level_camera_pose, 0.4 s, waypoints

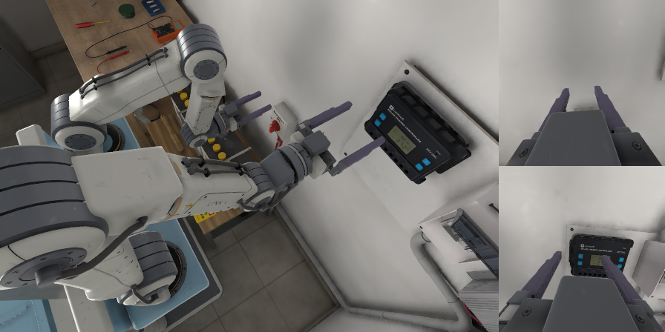R 223 428 288, 85 0 52, 52 0 -85, 80. L 66 709 560, 85 0 53, 53 1 -85, 50. Camera 1379, 3 91 42, 100 -3 0
R556607322585500552552500415080 L516677390585500553553501415050

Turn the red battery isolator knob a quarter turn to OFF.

R556632322 L516702390
